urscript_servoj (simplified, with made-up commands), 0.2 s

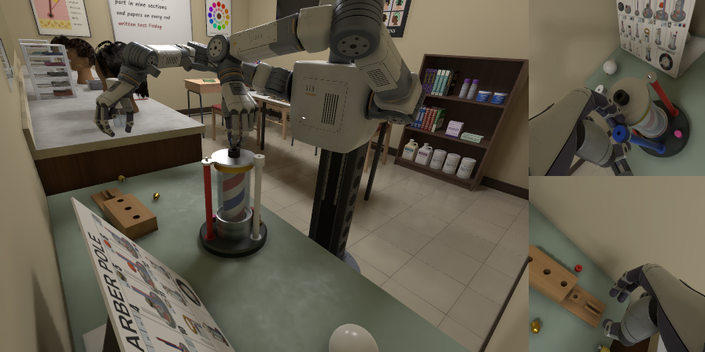R joints 121 63 -118 93 85 -57 32, 621 -381 222, 0 0 -100, 100 0 0, 34, tips 15 22 124, 24 71 125, 6 71 125, -10 40 66, -21 39 60. L joints 122 -5 -107 85 105 -107 148, 481 -37 250, 1 0 -100, -38 -93 0, 28, tips 15 -25 125, 24 -68 126, 6 -69 126, -10 -40 66, -22 -39 59. Torso joints 575. Base. Camera 932 446 470, -69 -58 -44, -66 75 5
right: servoj([2.1071, 1.1019, -2.0508, 1.6202, 1.4760, -0.9981, 0.5584])
right: rq_move(166)
right: set_thumb([0.015, 0.022, 0.124])
right: set_index([0.024, 0.071, 0.125])
right: set_middle([0.006, 0.071, 0.125])
right: set_ring([-0.010, 0.040, 0.066])
right: set_little([-0.021, 0.039, 0.060])
left: servoj([2.1361, -0.0792, -1.8661, 1.4883, 1.8376, -1.8750, 2.5801])
left: rq_move(179)
left: set_thumb([0.015, -0.025, 0.125])
left: set_index([0.024, -0.068, 0.126])
left: set_middle([0.006, -0.069, 0.126])
left: set_ring([-0.010, -0.040, 0.066])
left: set_little([-0.022, -0.039, 0.059])
set_torso([0.575])
set_base([0.000, 0.000, 0.0000])

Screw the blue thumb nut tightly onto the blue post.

right: servoj([2.1093, 1.1043, -2.0500, 1.6225, 1.4769, -1.0000, 0.5578])
right: set_thumb([0.014, 0.023, 0.124])
left: servoj([2.0624, -0.1020, -1.8182, 1.3852, 1.8775, -1.9967, 2.7376])
left: set_thumb([0.016, -0.025, 0.125])
left: set_little([-0.021, -0.039, 0.058])
set_base([0.000, 0.000, 0.0001])
